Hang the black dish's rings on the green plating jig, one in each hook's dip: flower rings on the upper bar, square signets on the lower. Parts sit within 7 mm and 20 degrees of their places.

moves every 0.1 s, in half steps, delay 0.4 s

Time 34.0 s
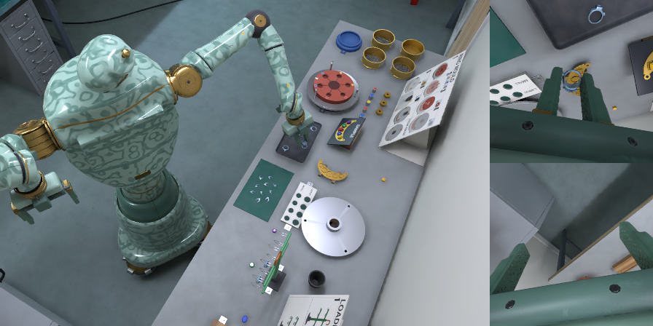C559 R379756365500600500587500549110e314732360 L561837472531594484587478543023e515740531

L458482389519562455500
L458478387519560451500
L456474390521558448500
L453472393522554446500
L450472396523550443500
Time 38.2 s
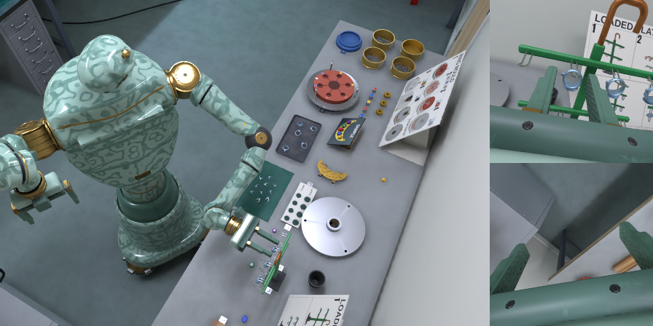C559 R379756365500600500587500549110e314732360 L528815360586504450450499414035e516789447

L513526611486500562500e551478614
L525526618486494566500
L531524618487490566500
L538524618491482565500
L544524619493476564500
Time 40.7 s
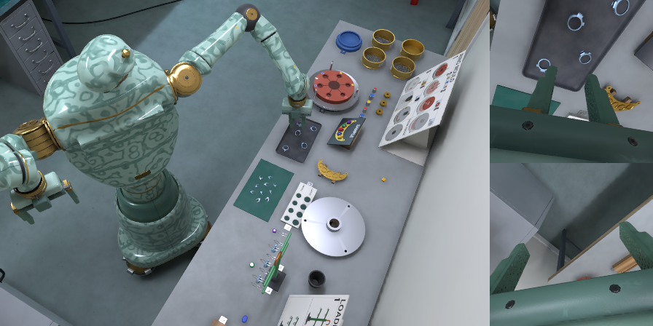C559 R379756365500600500587500549110e314732360 L559841499510598484598488485035e507742540

L504520522503486503500
hold
L500500500
L500500500
L500502500500498500500
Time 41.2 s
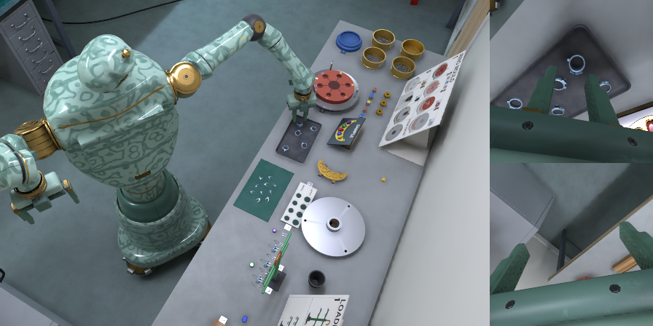C559 R379756365500600500587500549110e314732360 L564856517503599486598500519035e512750537

L501516498500488500500
L505528496499480498500
L505534495499484498500
L501528498500492500500
L499518498
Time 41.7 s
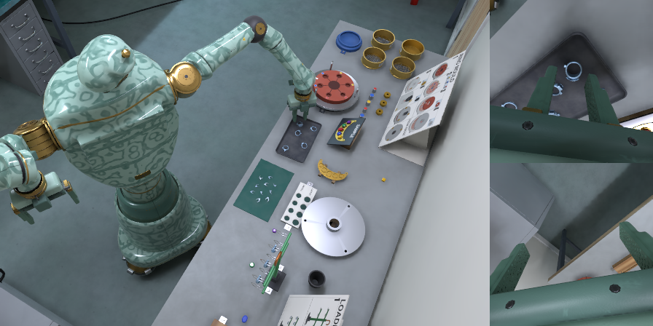C559 R379756365500600500587500549110e314732360 L564857518502599487598501521035e513751537

hold
hold
L499500498500500500465
hold
hold
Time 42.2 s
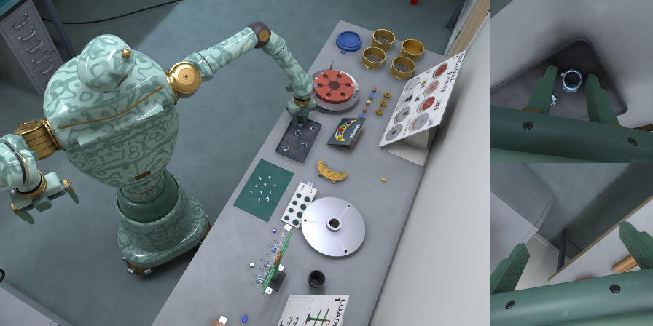C559 R379756365500600500587500549110e314732360 L565864517504599487595500532035e516754533

hold
L500488500
L500470500
L499456502
L499452502
L500462500
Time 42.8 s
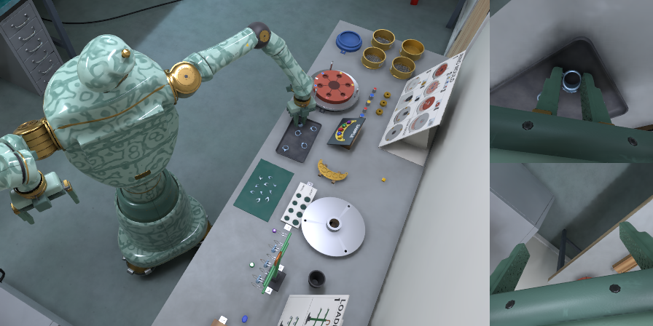C559 R379756365500600500587500549110e314732360 L565864517504599487595500532024e516754533

L500480500
hold
hold
hold
L496484485499512496500
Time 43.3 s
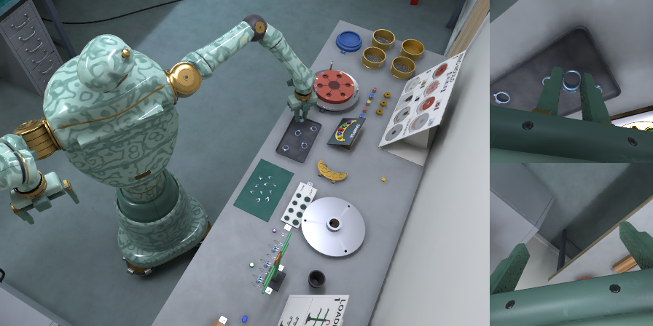C559 R379756365500600500587500549110e314732360 L565854517504599487595500532023e512749537

L492464465500528492500
L484444438502544485500
L480434416503556481500
L475440399504562476500e482470509
L470452388503562474500e490482503
